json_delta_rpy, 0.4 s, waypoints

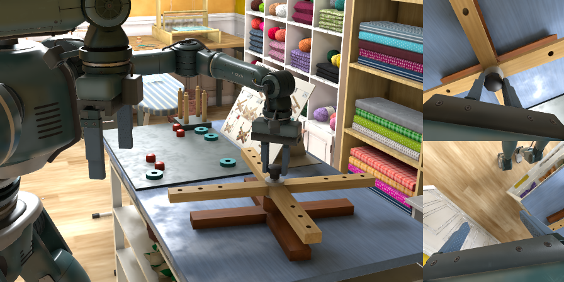R 353 -326 360, 0 0 -100, 0 100 0, 110. L 558 228 132, 0 0 -100, -97 24 0, 37. Base. Camera 614 -1028 634, -16 93 -33, 99 17 0

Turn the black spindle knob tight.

{"right": {"position": {"x": 0.0, "y": -0.1, "z": -0.2}}, "left": {"position": {"x": -0.6, "y": -0.2, "z": 0.4}, "rotation": {"roll": 0.0, "pitch": -0.2, "yaw": -51.9}, "grip": 0.26}, "base": {"forward": -0.4, "left": 1.0, "turn_left": 0.1}}
